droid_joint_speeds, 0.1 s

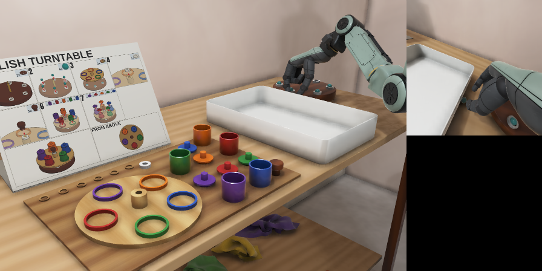R joints 34 24 93 33 -91 -17, 636 -203 868, 1 34 -94, 100 -4 0, 14, tips 20 33 148, 21 80 150, 8 52 89, -13 49 79. Torso joints 600. Base. Camera -83 938 1245, 66 -64 -38, -70 -71 -1

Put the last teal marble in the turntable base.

[-0.02, -0.03, 0.01, -0.01, 0.02, 0.01, 0.86, 0.000, 0.000, 0.000, 0.000, 0.000, 0.000, 0.000, 0.000, 0.000, 0.000, 0.000, 0.000, 0.000, 0.000, 0.000, 0.00]
